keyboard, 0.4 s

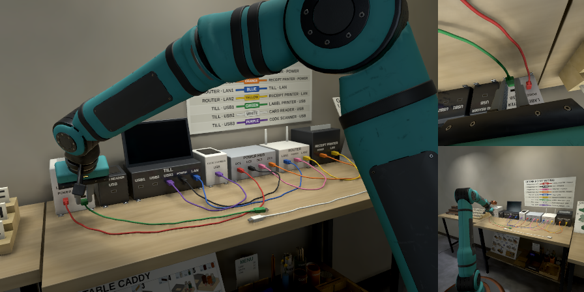R -355 272 803, -27 82 50, -88 0 -48, 15. Camera 330, -1 19 98, 100 5 0

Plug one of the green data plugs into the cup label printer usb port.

> a4 f1 w5 x15
